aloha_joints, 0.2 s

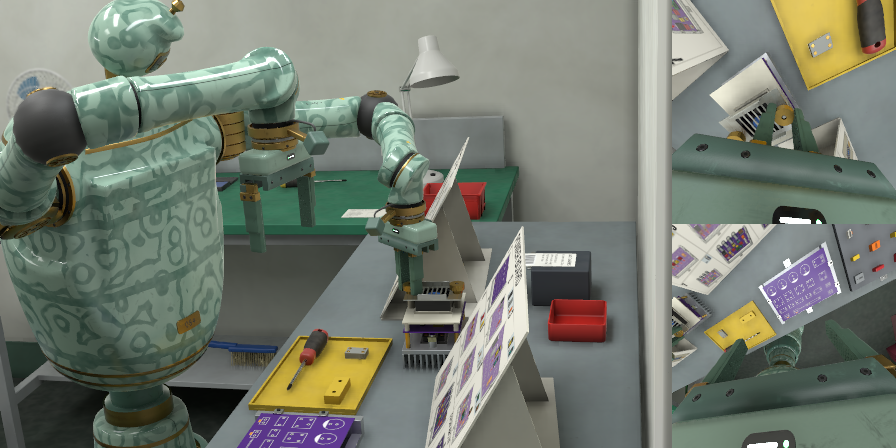R joints 128 29 -103 95 -98 110 -152, 464 -121 345, 0 0 -100, 0 -100 0, 110. L joints 94 55 -97 111 115 -99 -26, 444 259 127, -1 1 -100, -92 39 1, 23. Torso joints 335. Base. Camera 1280 -1210 754, -53 80 -29, 84 53 -8
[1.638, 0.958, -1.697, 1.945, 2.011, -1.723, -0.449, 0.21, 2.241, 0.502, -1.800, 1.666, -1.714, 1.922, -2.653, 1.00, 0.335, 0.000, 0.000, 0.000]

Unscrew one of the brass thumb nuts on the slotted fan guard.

[1.640, 0.957, -1.697, 1.941, 2.015, -1.723, -0.446, 0.00, 2.241, 0.502, -1.801, 1.666, -1.714, 1.922, -2.653, 1.00, 0.335, 0.000, 0.000, 0.000]
